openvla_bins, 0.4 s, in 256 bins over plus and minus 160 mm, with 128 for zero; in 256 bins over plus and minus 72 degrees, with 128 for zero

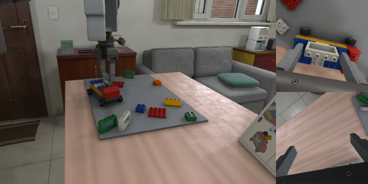R -48 -96 287, -3 92 38, 2 -38 92, 110. L -129 -71 824, -2 92 38, 56 33 -76, 76. Base. Camera 1184, 2 -92 -38

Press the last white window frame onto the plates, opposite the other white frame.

128 128 128 128 128 128 255 137 114 97 127 138 132 175 128 128 128
